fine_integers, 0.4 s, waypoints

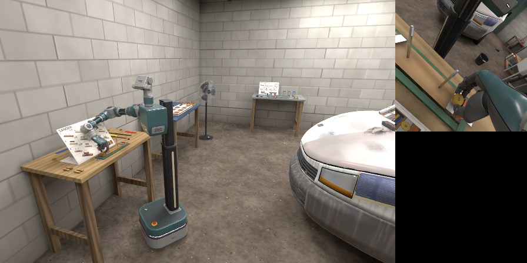R 405 -170 48, -1 0 -100, -77 63 0, 19, tips 13 30 124, 24 64 125, 5 64 125, -10 40 61, -21 40 55. Base. Camera 595 1578 768, -50 -80 -33, -85 53 0
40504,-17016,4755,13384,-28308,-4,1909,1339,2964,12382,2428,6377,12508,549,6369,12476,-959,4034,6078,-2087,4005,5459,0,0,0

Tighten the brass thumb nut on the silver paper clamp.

40419,-17220,4796,-305,-31345,24,409,1839,5005,11763,2230,5332,12210,553,5454,12120,-958,4085,5733,-2118,4093,5157,2,3,1
